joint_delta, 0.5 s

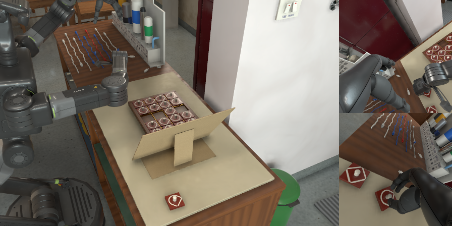R joints 95 -2 -93 72 93 -50 -8, 483 200 65, 0 0 -100, 17 99 0, 22, tips 15 29 125, 24 65 125, 6 65 125, -10 40 66, -22 39 59. L joints 118 38 -55 98 80 -115 54, 468 187 413, 0 0 -100, -100 0 0, 96, tips 15 12 123, 21 -106 124, 4 -106 125, -13 -107 122, -28 -104 102. Torso joints 203. Base. Camera 163 -1155 926, 33 72 -61, 91 -41 1

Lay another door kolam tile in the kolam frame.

R477498491492485515493489t500506500i500494500m500494500r500500501l500500500 B500500500
